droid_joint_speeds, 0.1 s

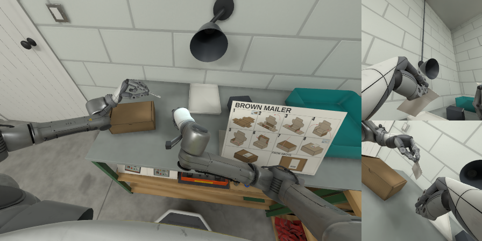R joints 34 18 -68 119 -15 -80 61, 527 85 922, 38 15 -91, 83 38 41, 0, tips 18 44 134, 25 55 135, 6 53 135, -11 45 65. L joints 30 67 -61 98 43 44 54, 623 246 1008, 25 -93 -28, -59 8 -80, 0, tips 17 -43 134, 25 -54 136, 7 -56 135, -11 -46 60. Torso joints 749. Base. Head 8 51. Camera 130 13 1441, 62 9 -78, 14 -99 0

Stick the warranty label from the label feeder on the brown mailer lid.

[0.43, -0.05, 0.09, -0.53, 0.64, 0.73, -0.24, 1.00, 0.000, 0.000, 0.000, 0.000, 0.000, 0.000, 0.000, 0.000, 0.000, 0.000, 0.000, 0.000, -0.05, 0.17, -0.12, -0.34, 0.01, 0.54, 0.47, 1.00, 0.000, 0.000, 0.000, 0.000, 0.000, 0.000, 0.000, 0.000, 0.000, 0.000, 0.000, 0.000, -0.002, 0.000, 0.000, 0.00, 0.00, 0.00]
